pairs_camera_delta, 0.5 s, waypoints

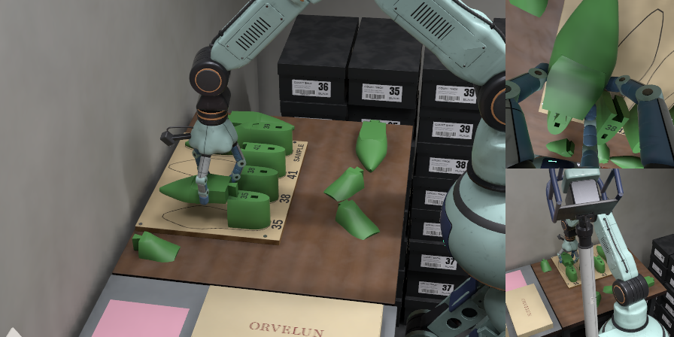R -77 26 1706, 0 83 56, 32 -53 78, 59, tips 0 -59 147, 22 16 146, -23 14 146. Base. Camera 1858, -4 -83 -56

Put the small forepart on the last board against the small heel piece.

position x=+1 y=+25 z=+15 rotation rx=+0.2 ry=-1.5 rz=-0.6 grip=-15 thumb thumb_x=+0 thumb_y=+36 thumb_z=-6 index index_x=-7 index_y=-21 index_z=-8 middle middle_x=+9 middle_y=-22 middle_z=-8 | base forward=+0 left=+0 turn_left=+0.0
